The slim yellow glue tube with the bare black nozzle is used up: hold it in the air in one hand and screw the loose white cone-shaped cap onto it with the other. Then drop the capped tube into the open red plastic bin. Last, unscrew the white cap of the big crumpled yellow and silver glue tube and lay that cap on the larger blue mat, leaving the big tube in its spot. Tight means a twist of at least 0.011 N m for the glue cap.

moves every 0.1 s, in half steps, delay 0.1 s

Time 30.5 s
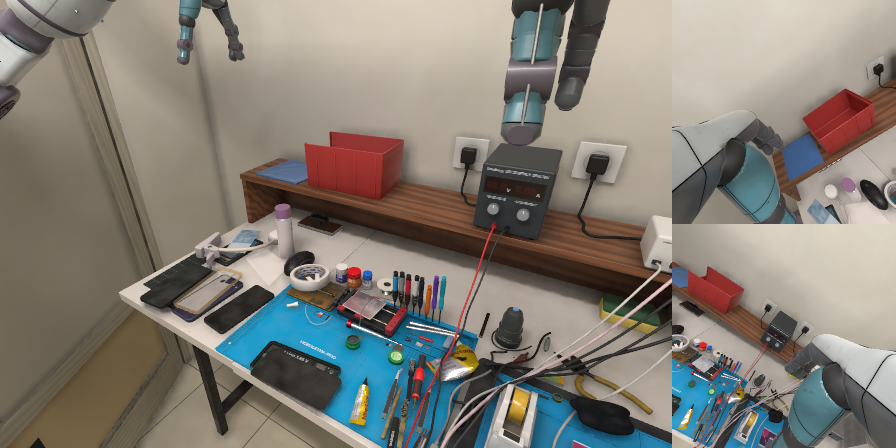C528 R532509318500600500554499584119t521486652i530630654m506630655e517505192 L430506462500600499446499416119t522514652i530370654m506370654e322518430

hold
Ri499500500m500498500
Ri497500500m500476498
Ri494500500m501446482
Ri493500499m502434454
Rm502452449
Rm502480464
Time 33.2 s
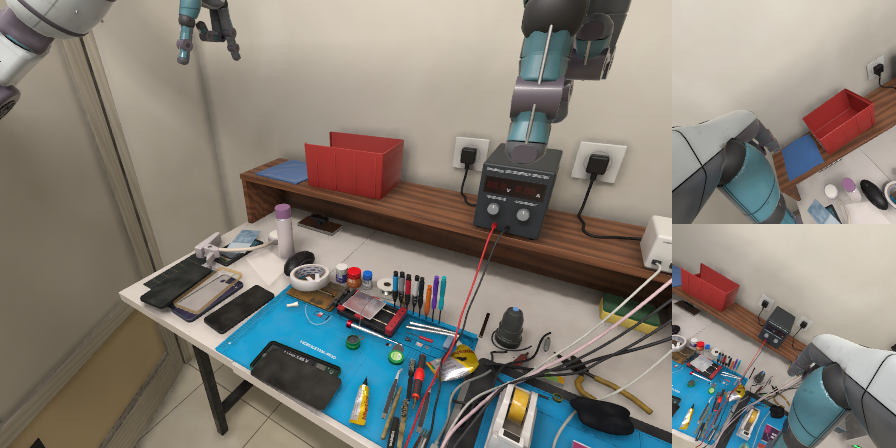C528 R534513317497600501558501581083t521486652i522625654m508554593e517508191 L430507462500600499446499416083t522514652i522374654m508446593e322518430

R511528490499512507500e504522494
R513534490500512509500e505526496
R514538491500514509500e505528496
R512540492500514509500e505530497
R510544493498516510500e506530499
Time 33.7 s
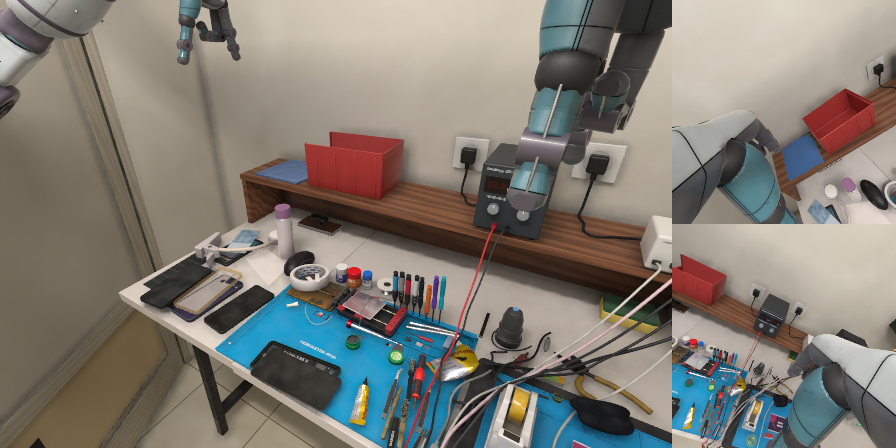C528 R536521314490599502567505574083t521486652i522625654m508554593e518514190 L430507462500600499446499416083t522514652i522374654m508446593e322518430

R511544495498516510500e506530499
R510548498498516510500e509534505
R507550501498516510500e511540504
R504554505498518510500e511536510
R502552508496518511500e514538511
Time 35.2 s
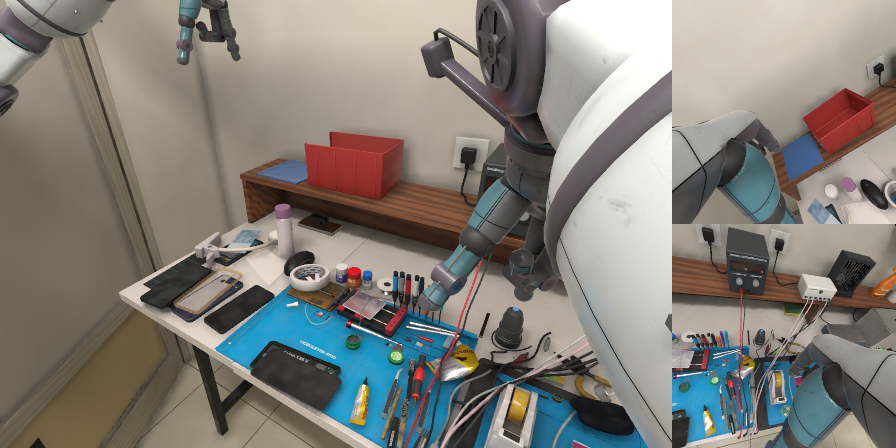C528 R533559325468595504588528539083t521486652i522625654m508554593e529542204 L430506462500600499446500416083t522514652i522374654m508446593e322518429

R476536538496512500500e518512549
R475530536495512498500e518510549
R475526536494512496500e518504544
R475524536495510494500e516500550
R476522533495510494500e515496546
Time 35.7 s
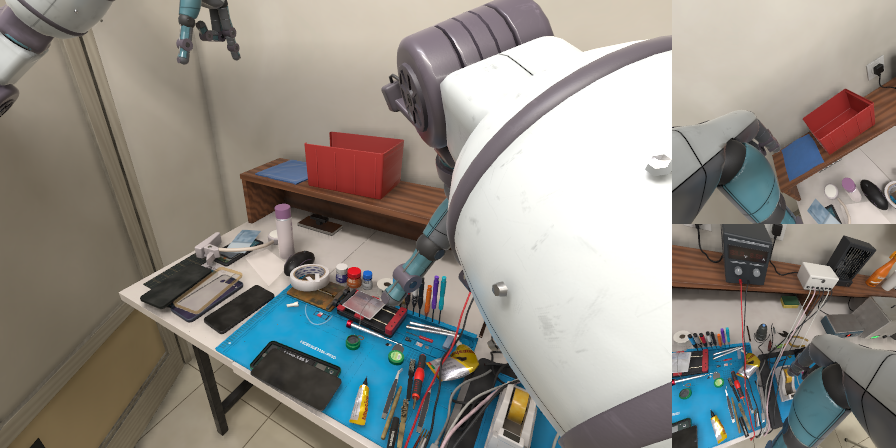C528 R527567335470595502592528528083t521486652i522625654m508554593e534545216 L430506462500600499446500416083t522514652i522374654m508446593e322518429

R477518531497510493500e512492545
R479514530496508491500e512486545
R479514527496508491500e511486543
R481510526498508490500e510484540
R484508523498508490500e508486541
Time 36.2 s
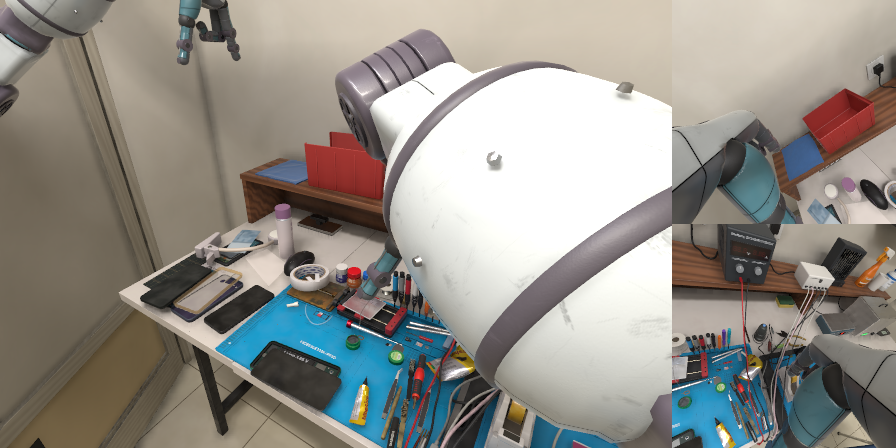C528 R521571343477597501595523520083t521486652i522625654m508554593e538542228 L430507462500600499446499416083t522514652i522374654m508446593e322518429

R485506520498508490500e507484539
R486504517498508490500e507482530
R490502516499506489500e504480531
R491502513499506489500e504484527
R491502513498504492500e504484522
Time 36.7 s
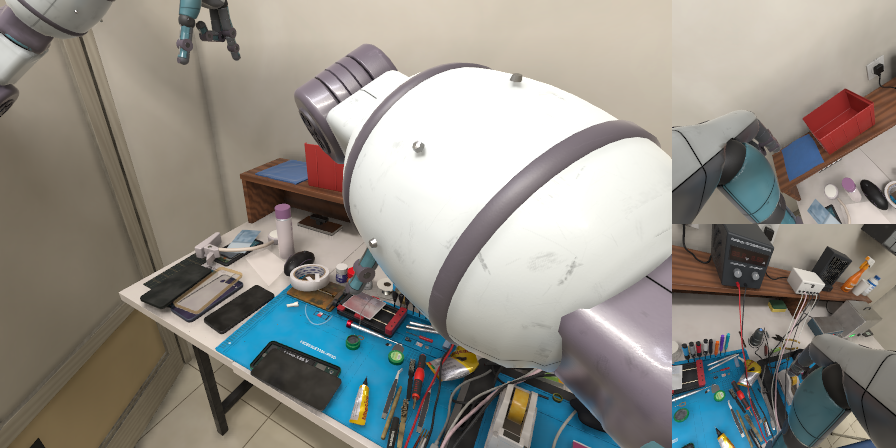C528 R519573347486599501598514513083t521486652i522625654m508554593e539538237 L430507462500600499446499416083t522514652i522374654m508446593e322518429

R493500510498504492500e501480522 Le500504500
R494500507498504492500e502484519
R494500507499504494500e502486514
R497498508500504496500
R499500503500502496500
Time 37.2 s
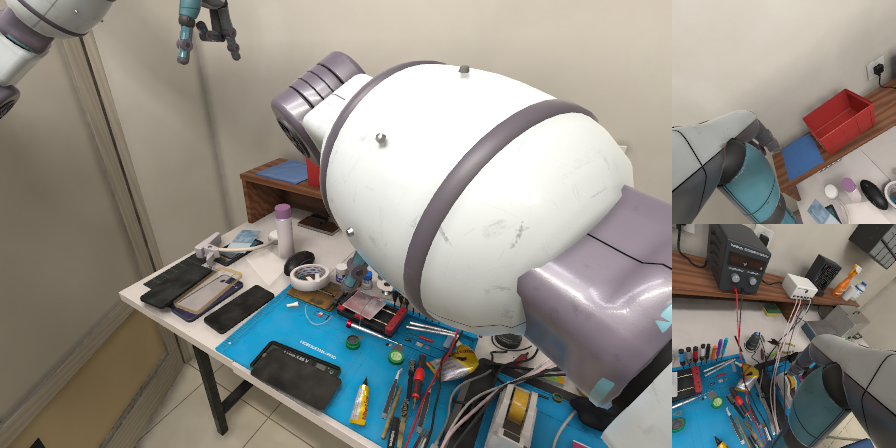C528 R517573350492600501599508509083t521486652i522625654m508554593e540534242 L430506462500600499446499416083t522514652i522374654m508446593e322518429

R498500501
hold
hold
R498502501500502500500t500501500i499499500 L504510494500498500500t500499500i500501500
R496506502t500504501i499495500 L508522488500496500500t500496501i500505500
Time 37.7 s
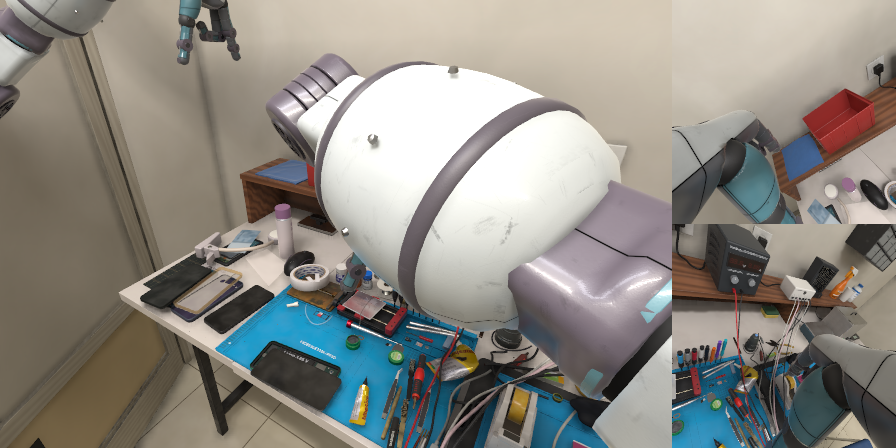C528 R517573350494600501599506509083t521486652i522625654m508554593e540533244 L430507462500600499446499416083t522514652i522375654m508446593e322518429

R495514503500504500500t500507501i500493500 L516542477500492500500t500493501i500507500
R493520503500504500500t500509501i500493499 L523560469500488500500t500491501i500506499
R491526504500506500500t500510501i500494499 L533580458500484500500t500490500i500506498
R489530505500508500500t500510500i500493499e501506517 L537592452500482500500t499490500i499507499
R485538505500512500500t500511500i500492500e501506522 L539598447500482500500t499489500i499508500e520534506
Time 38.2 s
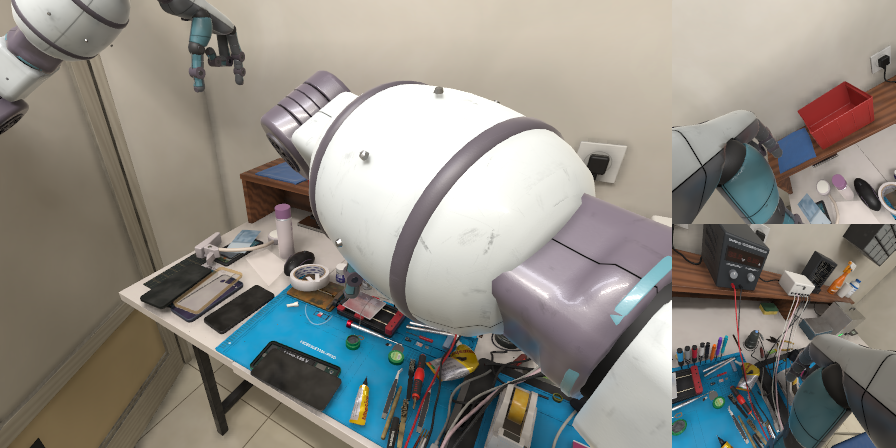C528 R515577351494600501600506504065t522498653i521613655m508554593e540535246 L436521454501600500455500411065t522501653i522387655m508446593e323524430

R483544506498512501500t500511500i500490496e503508525 L537598447498482501500t500489500i500510496e521530503
R481548507498512501500t500509498i501490490e501502526 L536596450498482501500t501490498i501510490e519508502
R481552507500514500500t500510492i502490485e501494526 L536600450498482501500t501490492i502510485e519512502
R483552506501514502500t502511486i503491485e501488526 L536598450500482500500t502489484i503509485e526502499
R485554507501514502500t502510482i502491490e499490527 L535600451500480500500t502490483i502509491e533502500
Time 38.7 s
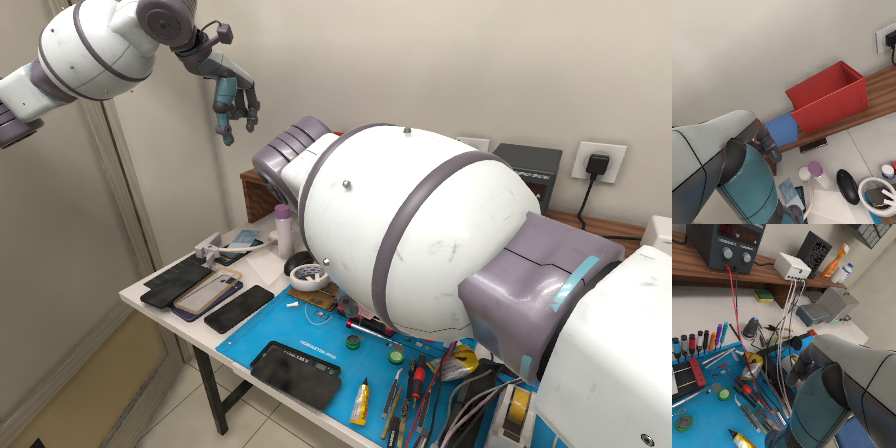C528 R511589352493600502600507493039t522516649i523595642m508554593e540535252 L445546441500600500470500405038t522484648i523405642m508446593e328530431

R487554506498514501500t502507487i502491496e499500531 L535600451500480500500t502492488i502509496e536506501
R486554504498514501500t500507493i501490499e500512529 L535600451500482500500t500492494i501510499e542504500
R486556504500514500500t500508498i501495500e501520526 L534602455500482500500t500491498i501510500e544510500
R489556505501512502500t500509500i501495500 L533602456500482500500t500492500i501505500e547506498
R491554504500512500500t500507500i500496500 L530602455500482500500t500494500i500505500e556510496
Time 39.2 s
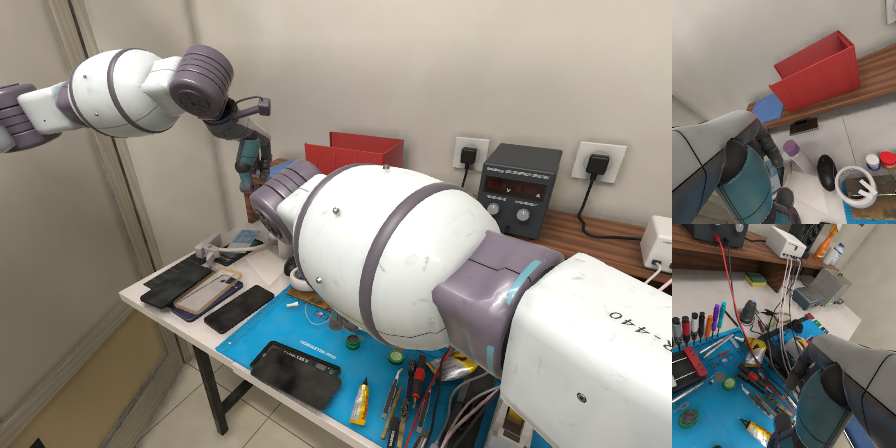C528 R507603354493600502598508480019t524529633i526583635m508554593e540536259 L454572429500600500487500401017t524470633i526420635m508446593e337531431

R493552503500512500500t500505500i500499500 L529602458500482500500t500493500i500503500e557524495
R494552501500510500500t500501499i500496499m500500498 L528604461498482501500t500503499i500502499e561526494
R495546503501508502500t500497500i500499500m500500499 L528600465500484500500t500497498i501508497m500500497e556512492
R496546500498506501500t500500501m500500501 L522600468500488500500t500501500i500501500m500500499e553524491
R496538502500506500500t500501500i500499500m500500501 L520590471500490500500t500497501i500499501m500500501e541538492
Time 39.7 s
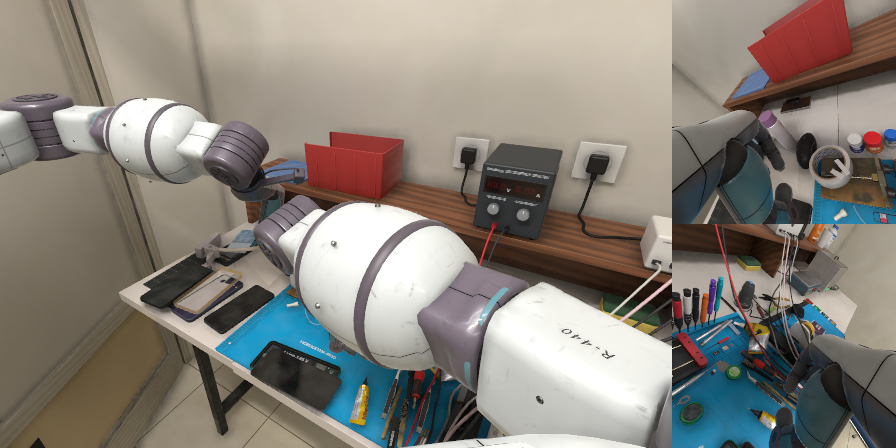C528 R505617355492600503596509472013t524533633i526579635m508554592e540542264 L461599419500600500503500400008t524464632i527426634m508446591e352536430

R496536502t501507498i501493498m500500498 L514584478t500497501m500500502e534546493
R499528503t500501499i500501500m500501500 L512572483t500498499i500501499e523542494
R499522498500502500500t500501501m500500501 L508564488t501494497i501507497m500500497e515538495
R500512500t500500501 L507548490t500499500i500499500m500500499e509528496
R497510499 L503536492m500500501e505522497
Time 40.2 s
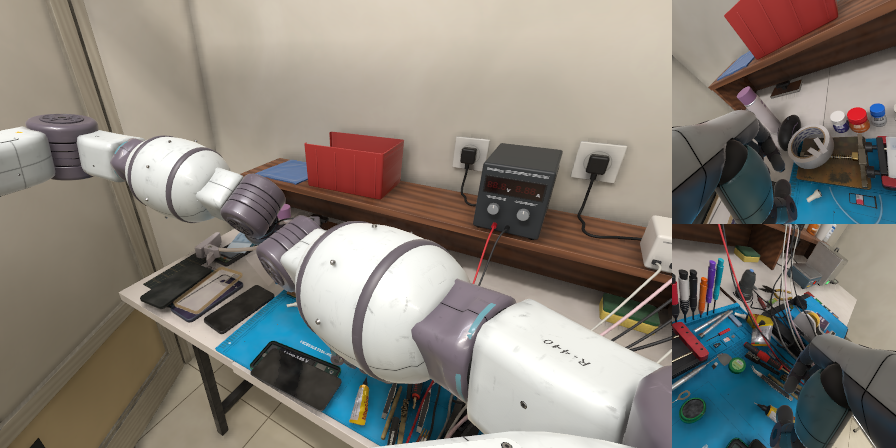C528 R505624355492600503595508469009t524537633i526579635m508555593e540546266 L464618414500600500506500400002t525460632i527428633m508446591e359545428

R500506500 L503520497m500500502e504512498
L500512500500498500500e500506500
L500504500e500502500
Le500500500
hold
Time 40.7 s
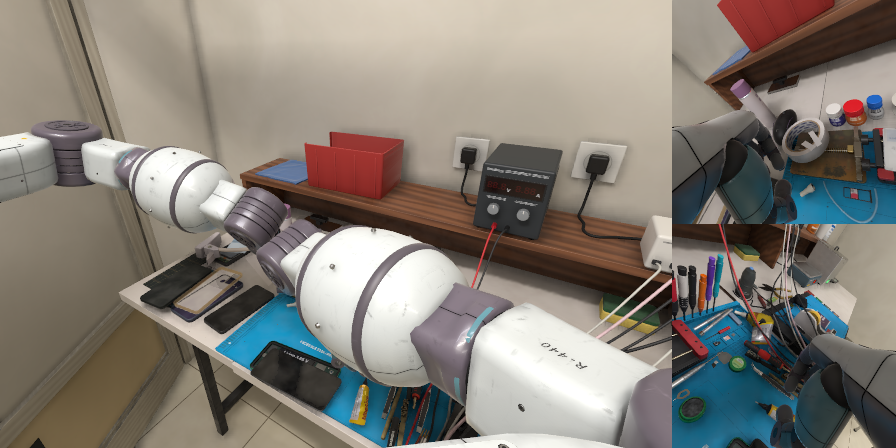C528 R505625355492600503595508469009t524538633i526580635m508554593e540546266 L465622413500600500507500400006t524461633i527423635m508446593e361549428

R498502501
R498510501500498500500
R496520502500496500500
R494532501
R494538501500496500500
R498534501
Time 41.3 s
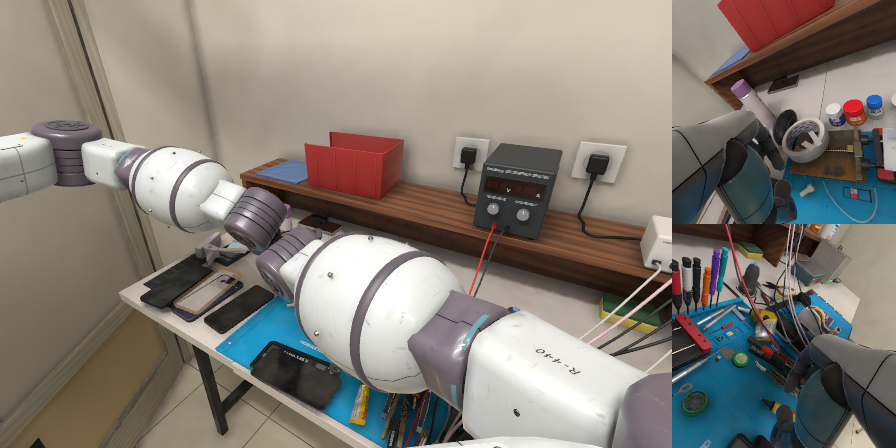C528 R504629355492600503595508471009t524538633i526580635m508554593e540548267 L465622413500600500507500400006t524461633i527423635m508446593e361549428

R500522500
R500510500
hold
hold
hold
